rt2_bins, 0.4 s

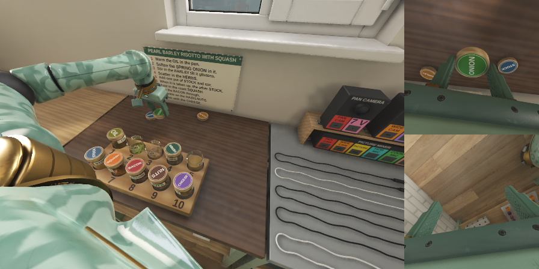R 29 -605 729, 0 -1 -100, -1 100 -1, 110. L 430 516 938, 22 6 -97, -27 96 0, 54. Base. Head 40 45. Camera 154 52 1313, 54 45 -71, 64 -77 0

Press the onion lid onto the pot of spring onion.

0 128 128 128 128 128 128 0 55 117 138 127 128 126 162 128 128 128 128 128
